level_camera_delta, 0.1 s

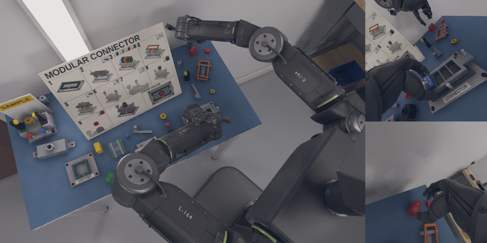R 81 795 660, 0 100 0, 59 1 81, 41, tips 13 12 104, 20 66 105, 5 66 105, -8 34 56, -18 33 51. L 81 815 322, 0 100 2, 44 2 -90, 43, tips 12 -12 104, 20 -67 105, 5 -67 105, -8 -34 49, -18 -34 44. Base. Camera 1711, 4 94 35, 100 -4 0

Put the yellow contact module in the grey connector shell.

R500500500t500500500i500500500m500500500r500501500l500500500 L500499500500500500499t500500500i501501500m500500500r500500503l500501503 B500500500
